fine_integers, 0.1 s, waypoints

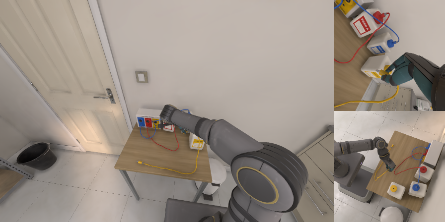R 448 120 233, -12 -39 -91, 98 -21 -4, 3, tips 14 28 104, 13 49 106, 5 38 52. Base. Camera 25 170 700, 78 10 -62, 13 -99 0
44784,12028,23310,22135,18112,-5074,298,1445,2795,10410,1317,4879,10591,530,3825,5250,0,0,0

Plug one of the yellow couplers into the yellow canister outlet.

51489,3419,23164,19368,14925,-9255,0,1570,5196,9410,1841,2402,9322,528,3830,5245,47,-58,-1
